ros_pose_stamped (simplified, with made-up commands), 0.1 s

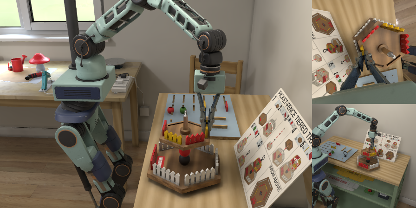R 523 -374 194, -1 -5 -100, -100 6 1, 6. Base. Camera 446 -1336 701, -9 91 -41, 100 9 -2
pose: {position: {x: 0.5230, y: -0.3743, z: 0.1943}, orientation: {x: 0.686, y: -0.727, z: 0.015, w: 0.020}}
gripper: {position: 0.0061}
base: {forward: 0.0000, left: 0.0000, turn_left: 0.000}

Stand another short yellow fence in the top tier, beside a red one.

pose: {position: {x: 0.5229, y: -0.3749, z: 0.1904}, orientation: {x: 0.686, y: -0.727, z: 0.002, w: 0.007}}
gripper: {position: 0.0003}
base: {forward: -0.0002, left: 0.0001, turn_left: -0.001}
